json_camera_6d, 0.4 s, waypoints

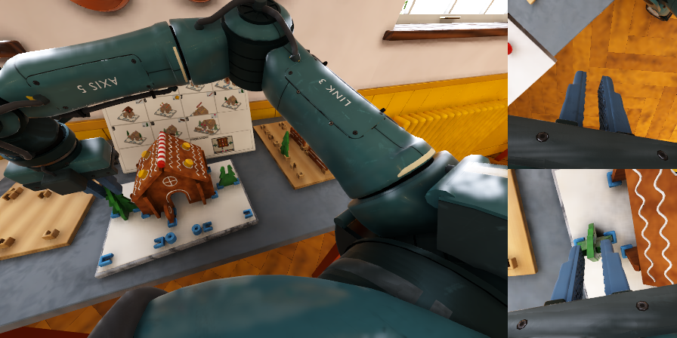R -297 43 345, -10 54 84, 94 -23 26, 19. L -500 68 33, -1 74 68, 79 42 -45, 15. Base. Head -32 43. Camera 364, 0 -73 -68
{"right": {"position": [-0.297, 0.043, 0.345], "rotation": [-0.334, -0.808, 0.486, 0.938, -0.233, 0.258], "gripper": 0.019}, "left": {"position": [-0.500, 0.068, 0.033], "rotation": [0.609, -0.534, 0.586, 0.793, 0.416, -0.445], "gripper": 0.015}, "base": [0.000, 0.000, 0.000], "head": [-0.563, 0.746]}

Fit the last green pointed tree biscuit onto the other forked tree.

{"right": {"position": [-0.295, 0.031, 0.329], "rotation": [-0.344, -0.802, 0.489, 0.934, -0.237, 0.268], "gripper": 0.019}, "left": {"position": [-0.500, 0.068, 0.033], "rotation": [0.609, -0.534, 0.586, 0.793, 0.416, -0.445], "gripper": 0.015}, "base": [0.000, 0.000, 0.000], "head": [-0.563, 0.746]}
